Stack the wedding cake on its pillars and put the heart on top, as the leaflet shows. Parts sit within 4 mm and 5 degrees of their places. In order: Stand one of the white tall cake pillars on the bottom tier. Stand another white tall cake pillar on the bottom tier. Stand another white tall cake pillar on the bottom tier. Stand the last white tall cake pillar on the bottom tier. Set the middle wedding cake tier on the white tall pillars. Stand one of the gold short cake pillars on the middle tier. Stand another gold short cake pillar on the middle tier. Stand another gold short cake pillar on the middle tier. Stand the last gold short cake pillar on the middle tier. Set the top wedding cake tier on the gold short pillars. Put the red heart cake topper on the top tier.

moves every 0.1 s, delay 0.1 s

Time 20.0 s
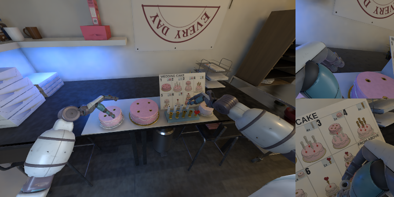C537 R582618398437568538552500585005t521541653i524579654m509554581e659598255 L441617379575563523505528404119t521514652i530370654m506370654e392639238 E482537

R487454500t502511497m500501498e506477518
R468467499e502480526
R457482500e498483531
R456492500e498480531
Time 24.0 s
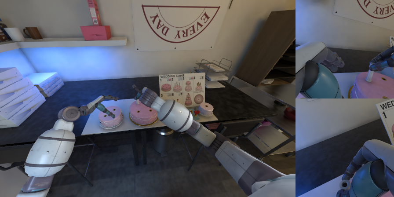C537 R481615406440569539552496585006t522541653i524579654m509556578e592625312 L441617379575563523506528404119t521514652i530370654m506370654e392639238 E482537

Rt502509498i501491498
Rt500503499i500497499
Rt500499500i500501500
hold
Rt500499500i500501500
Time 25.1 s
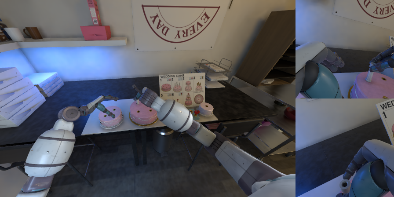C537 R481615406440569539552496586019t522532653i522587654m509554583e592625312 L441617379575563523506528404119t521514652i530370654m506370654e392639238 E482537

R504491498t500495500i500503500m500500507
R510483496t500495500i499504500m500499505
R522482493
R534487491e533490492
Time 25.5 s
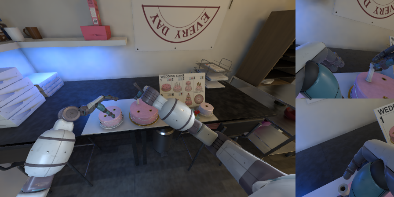C537 R485609405440569540552496585025t522527653i522590655m509554592e596623312 L441617379575563523506528404119t521514652i530370654m506370654e392639238 E482537

R545493489e545489485
R551497489e550487479
R553500489e553485475
R552499489e553481473
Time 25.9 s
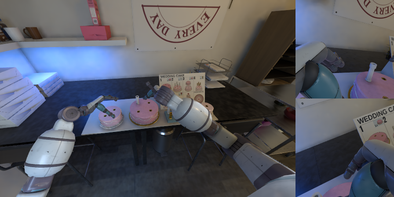C537 R503607400440569540552496585026t522526653i522590655m509554592e611620307 L441617379575563523506528404119t521514652i530370654m506370654e392639238 E482537

R552500488e553477471
R552499489e552472469
R553501490e552467467
R554503492499500501500e550462466
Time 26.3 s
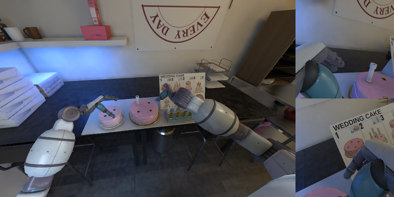C537 R528607395440569540552496586026t522526653i522590655m509554592e639606291 L441617379575562523506528404119t521514652i530370654m506370654e392639238 E482537

R552505494e546459467
R548504496499501501500e541456469
R541504497
R534504498
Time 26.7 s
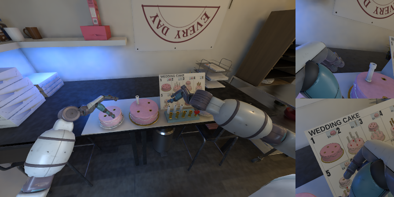C537 R545608393439569539552497585026t522526653i522590655m509554592e653593280 L441617379575563523506528404119t521514652i530370654m506370654e392639238 E482537

R529506498499500500500e522460485
R528504499e518469484
R530503499499500501500e510495476
R533505499e504520468
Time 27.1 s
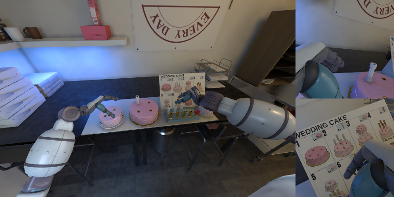C537 R558610392438569538552498586026t522526653i522590655m509554592e663578272 L441617379575563523506528404119t521514652i530370654m506370654e392639238 E482537

R535505498e499530466
R534512499e498527469
R532519501500500501500e500517473
R520524502e499510485
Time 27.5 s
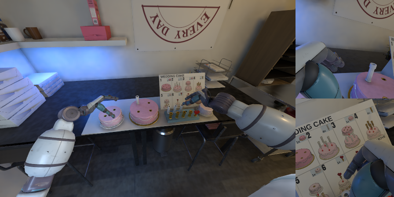C537 R574615392437568538551500586026t522526653i522590655m509554592e663588257 L441617379575563523506528404119t521514652i530370654m506370654e392639238 E482537

R506523503
R498515503
hold
hold
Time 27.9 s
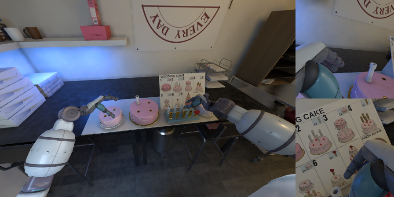C537 R575621393437568538551500586026t522526653i522590655m509554592e662591255 L441617379575563523506528404119t521514652i530370654m506370654e392639238 E482537

hold
R496505502
R490511505
R488513507
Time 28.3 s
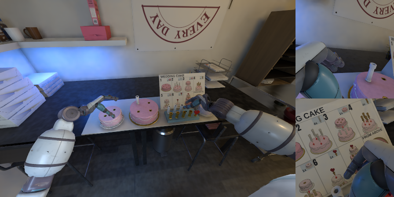C537 R574623394437568538552500586026t522526653i522590655m509554592e662592256 L441617379575563523505528404119t521514652i530370654m506370654e392639238 E482537

R488511507e494507511
R490509506
R492505504
R495502502
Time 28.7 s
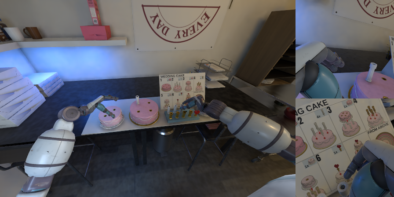C537 R569627396437568538552500586026t522526653i522590655m509554592e659595260 L441617379575563523505528404119t521514652i530370654m506370654e392639238 E482537

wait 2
Rt500501500i500499500
Rt500505500i501496500
hold
Ri501496500
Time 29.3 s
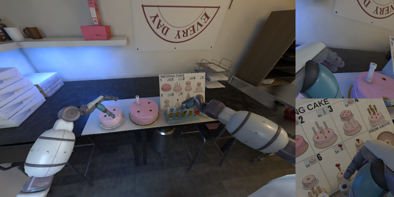C537 R569627397437568538552500586024t522527653i522589655m509554592e658596261 L441617379575563523506528404119t521514652i530370654m506370654e392639238 E482537

Rt500503500i500496500
Ri500496500
Rt500503500i500496500
Ri500496500
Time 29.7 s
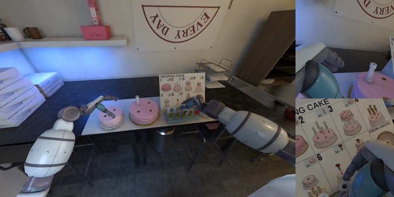C537 R569627397437568538552500586017t522532653i523584655m509554592e658596261 L441617379575563523506528404119t521514652i530370654m506370654e392639238 E482537

Rt499503500i500496500
Rt499503500i500496500
Rt500503500i501496500
Rt500503500i500496500
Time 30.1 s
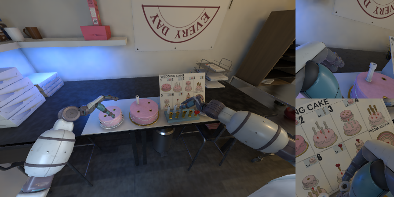C537 R569627397437568538552500586011t521535653i523579655m509554592e658596261 L441617379575563523506528404119t521514652i530370654m506370654e392639238 E482537

Rt500503500i500496500
Rt500501500i500498500
Rt501506498i501493498m500500498
Rt501512497i502489496m500499496
Rt501513497i502488496
Rt501514496i502488496m500500496
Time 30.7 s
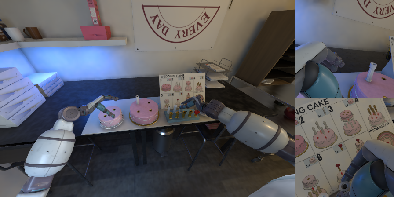C537 R569627397437568538552500586007t521537653i524576654m509554590e658596261 L441617379575563523506528404119t521514652i530370654m506370654e392639238 E482537

Rm500500496
Rt502513497m500500496
Rm500500496
R500499500
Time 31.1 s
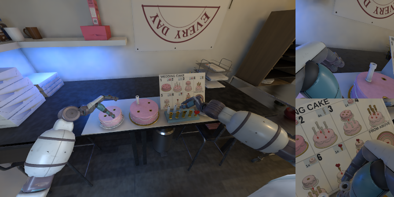C537 R569627397437568538552500586006t521538652i524576654m509554585e658596261 L441617379575563523506528404119t521514652i530370654m506370654e392639238 E482537

R501491500m500500496
R501480500
R500471500
R499466501m500501498e508478508
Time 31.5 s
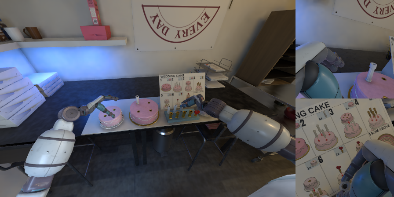C537 R569623397437568538552500586007t521538653i524576654m509554581e659594261 L441617379575563523506528404119t521514652i530370654m506370654e392639238 E482537

R498458501e508472512
R496452501e507471514
R486462500e503476518
R474476500e500473526
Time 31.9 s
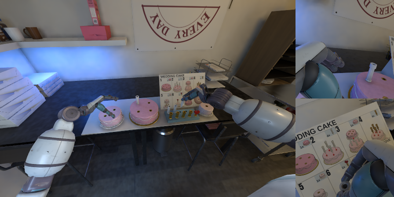C537 R567604397437568538552500586007t521538653i524576654m509555579e663582268 L441617379575563523506528404119t521514652i530370654m506370654e392639238 E482537

R469485501e498476528
R470491501e491496525
R471498500e483527519
R471500500e477542517
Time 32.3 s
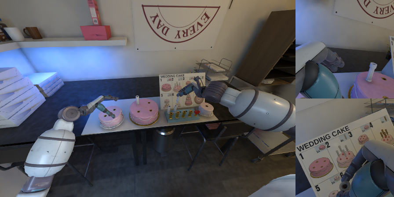C537 R556599397438568538552500586007t521538653i524576654m509555579e661577276 L441617379575563523505528404119t521514652i530370654m506370654e392639238 E482537

R466501499
R457499500
R449501501
R447502505
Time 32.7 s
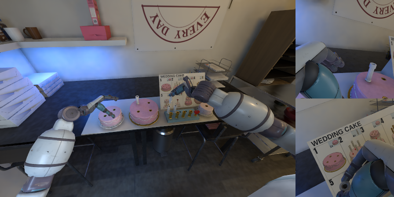C537 R539599397437568538552500585007t521538653i524576654m509555579e645599289 L441617379574563523505528404119t521514652i530370654m506370654e392639238 E482537

R450505509e454532533
R455507514e457525530
R459510518
R462511520500499500500e455525521
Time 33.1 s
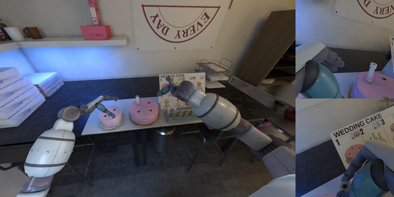C537 R519601401437568538552500585007t521538653i524576654m509555579e626611301 L441617379575563523505528404119t521514652i530370654m506370654e392638238 E482537

R466511520e457523516
R472509516e466516512
R481507511e478509509
R492503505e490504504
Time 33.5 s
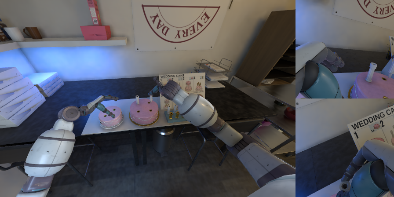C537 R506606409437568537551500586007t521538653i524576654m509555579e612618307 L441617379575563523506528404119t521514652i530370654m506370654e392639238 E482537

Re497501501
hold
hold
R500501500
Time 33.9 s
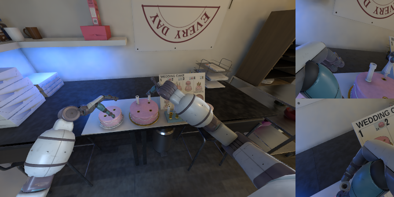C537 R504606410437568537551500586007t521538653i524576654m509555579e611618308 L441617379575563523505528404119t521514652i530370654m506370654e392639238 E482537

hold
R500504500
R500508500
R500511500
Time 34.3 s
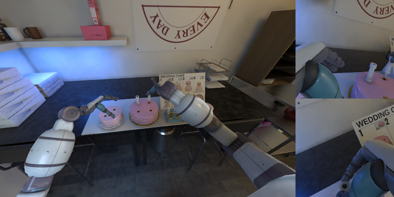C537 R504607410437568538551500586007t521538653i524576654m509555579e611619307 L441617379575563523506528404119t521514652i530370654m506370654e392639238 E482537

R500511500
R499513500
R498514501
R498510501
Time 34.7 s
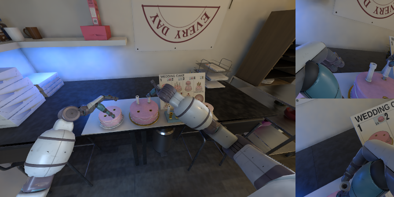C537 R504611410437568537551500586007t522538653i524576654m509555579e611621305 L441617379575563523506528404119t521514652i530370654m506370654e392639238 E482537

R499504500
hold
hold
Rt501511497i501490497m500501499
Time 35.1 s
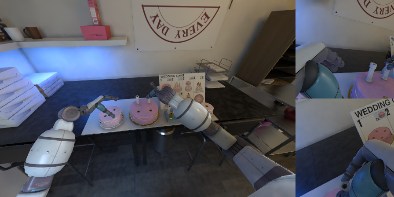C537 R504614410437568538551500586007t522538653i524576654m509555579e611622304 L441617379575563523506528404119t521514652i530370654m506370654e392639238 E482537

Rt501505499i501496499
Rt500499500i500501500m500499500
Rm500499501
Rt500499500
Rt500499500i500500499
Rt500498500i500502500
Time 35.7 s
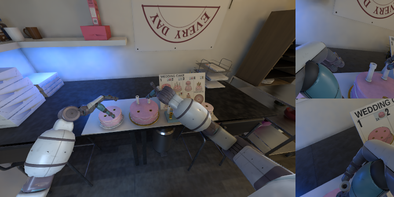C537 R504614410437568538551500586010t521536653i524578655m509555579e611622304 L441617379575563523506528404119t521514652i530370654m506370654e392639238 E482537

Rt500494500i499507500m500500503
Rt500494500i499507500m500500507
Rt500496500i499505500m500499509
R501500500t500499500m499500509
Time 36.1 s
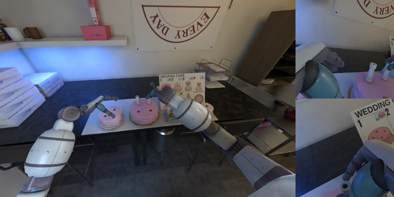C537 R504614410437568538551500586019t521530653i523585654m509554586e611622304 L441617379575563523506528404119t521514652i530370654m506370654e392639238 E482537

R504493498t500497500i499504500m499500506e505494502
R508484495t500495500i499505500e509490503
R519481489m500500502e519488496
R530486482e531487486
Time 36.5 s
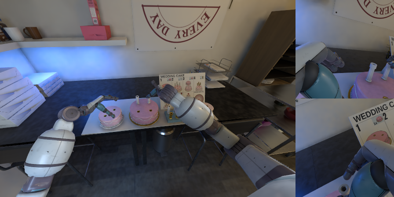C537 R508609408437568538552500586025t521526653i522589654m508554592e615619304 L441617379575563523506528404119t521514652i530370654m506370654e392639238 E482537

R539491476500500500500i500501500m500500501e542484477
R544496473e548480470
R548500475e551475465
R550502477e552469462
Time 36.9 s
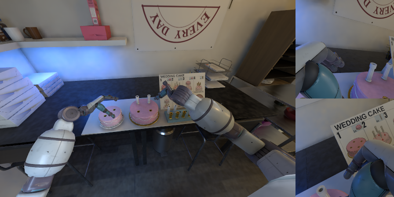C537 R523607398437568538552500586026t521525653i522590654m508554593e629613296 L441617379575563523506528404119t521514652i530370654m506370654e392639238 E482537

R549504483499500500500e549466463
R546506488e542464465
R543507492e537464468
R541507495500501500500e533459473
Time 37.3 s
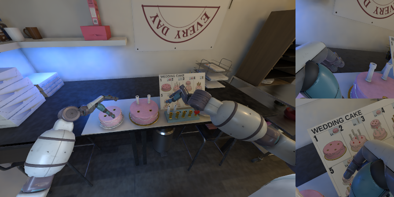C537 R545609391437568538552500586027t521525653i522590654m508554593e653596277 L441617379575562523506529404119t521514652i530370654m506370654e392639238 E482537

R538508497e523475473
R535510498500500500500e509503469
R533521499e503517467
R524525501e501514476
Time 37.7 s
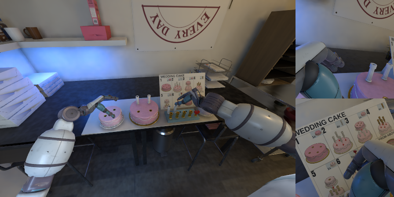C537 R560614390437568537552500586027t521525653i522590654m508554593e659593264 L441618379575563523506528404119t521514652i530370654m506370654e392639238 E482537

R510524503e497512489
R501520503e495511497
R498509502
R499501500
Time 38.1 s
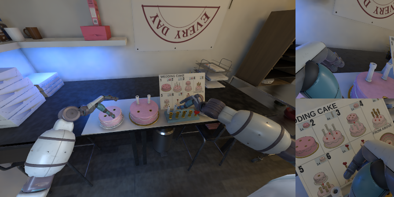C537 R562622391437568538552500586027t521525653i522590654m508554593e658597261 L441618379575563523506528404119t521514652i530370654m506370654e392639238 E482537

hold
hold
hold
R495505503
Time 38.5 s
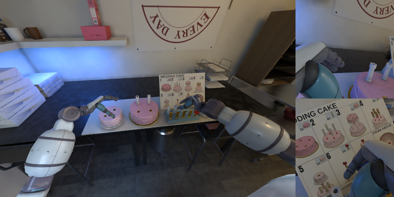C537 R562622391437568538552500586027t521525653i522590654m508554593e658597261 L441618379575563523505528404119t521514652i530370654m506370654e392639238 E482537

R490510506
R488513507
R489512507
R491508505
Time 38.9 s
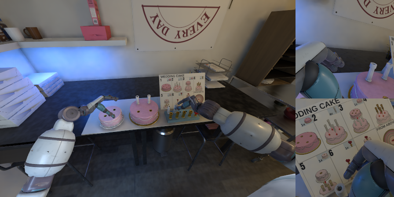C537 R559626394437568538552500586027t521525653i522590654m508554593e655601263 L441618379575563523506528404119t521514652i530370654m506370654e392639238 E482537

R492505504
hold
R499501501
hold
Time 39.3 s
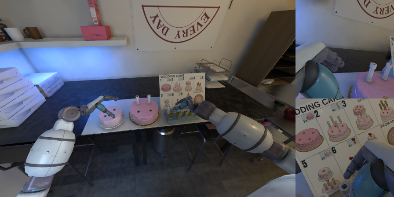C537 R556628395438568538552500585027t521525653i522590654m508554593e652605266 L441618379575563523505528404119t521514652i530370654m506370654e392639238 E482537

Rt500503500i500498500
Rt500505500i500496500
hold
Rt500504500i500496500
Rt500503500i500496500
Rt500503500
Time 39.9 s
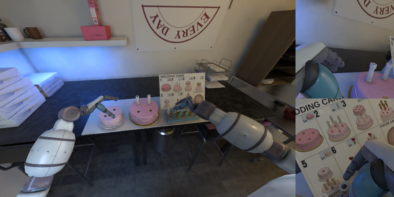C537 R556628395437568538552500585019t521531653i522586654m508554593e652605266 L441618379575563523506528404119t521514652i530370654m506370654e392639238 E482537

Rt500503500i500496500
Rt500503500i500496500
Rt500504500i500496500
Ri501496500
Rt500504500i501496500
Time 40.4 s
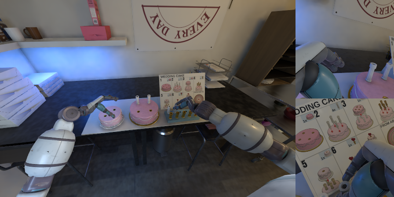C537 R556628395437568538552500585011t522536653i523580655m508554593e652605266 L441618379575563523506528404119t521514652i530370654m506370654e392639238 E482537

Rt500504500i501496500
Rt500501500i500496500
Rt500503499i500496499
Rt501509497i501491497m500500496
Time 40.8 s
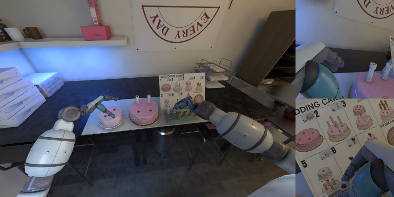C537 R556628395437568538552500585009t522536653i524578655m508554593e652605266 L441618379575563523506528404119t521514652i530370654m506370654e392639238 E482537

Rt501514496i502488496
Rm500500496
Rt501513497i502488497m500500496
Rm500500496
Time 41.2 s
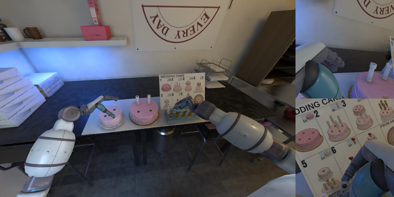C537 R556628395437568538552500585007t521538653i524577654m508554588e652605266 L441618379575563523506528404119t521514652i530370654m506370654e392639238 E482537

Rm500500496
Rm500500496
R500495500
R500486500m500500496e505489505
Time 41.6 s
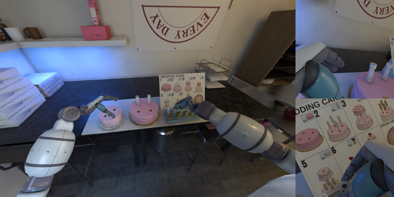C537 R556628395437568538552500585007t521538653i524577655m508554583e652605266 L441618379575563523506528404119t521514652i530370654m506370654e392639238 E482537

R500476500
R499469500
R499462500m500501498
R499454501e509474515
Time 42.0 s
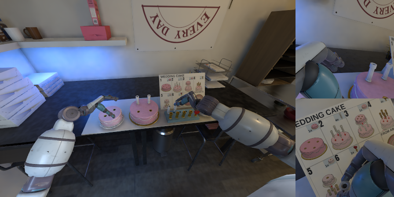C537 R556615395437568538552500585007t521539653i524577655m509555580e655598269 L441618379575563523506528404119t521514652i530370654m506370654e392639238 E482537

R489456500e504478521
R475465501e487504527
R461476502e469531531
R451490502e460539534
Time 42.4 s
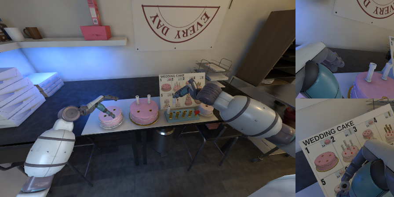C537 R547599395438568538552500585007t521539653i524577655m509555579e650598280 L441617379575563523505528404119t521514652i530370654m506370654e392639238 E482537

R447498501
R447501498
R450502495
R454503492e463522522
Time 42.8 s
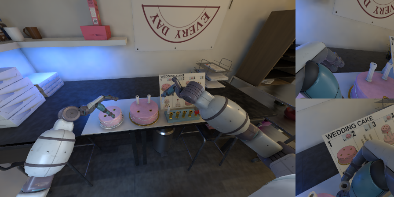C537 R528599395438568538552500585007t521539653i524577655m509555579e637609290 L441617379575563523505528404119t521514652i530370654m506370654e392638238 E482537

R456505490500499500500e466519518
R457506489e465519516
R458507489e464520514
R458506489e463518513
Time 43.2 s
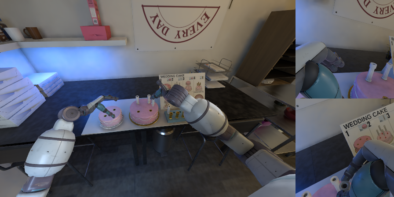C537 R507602390437568538552500586007t521539653i524577655m509555579e617621300 L441617379575563523505528404119t521514652i530370654m506370654e392639238 E482537

R457507488e463517512
R458507488e462516511
R462507489e465514509
R469504492t503512497e472509507
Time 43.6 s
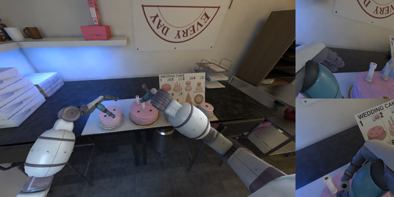C537 R491605386437568538552501586007t521539653i524577655m509555579e605626304 L441617379575563523505528404119t521514652i530370654m506370654e392638238 E482537

R480503494
R491501497
R498501499
hold
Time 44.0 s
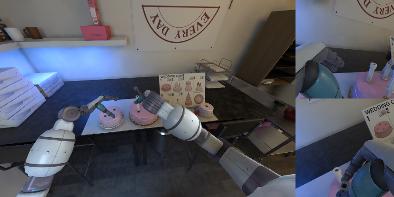C537 R484606384437568538552501585007t522538653i524577655m509555579e596629306 L441618379575563523506528404119t521514652i530370654m506370654e392639238 E482537

hold
hold
R501504501
R502509501
R502510501
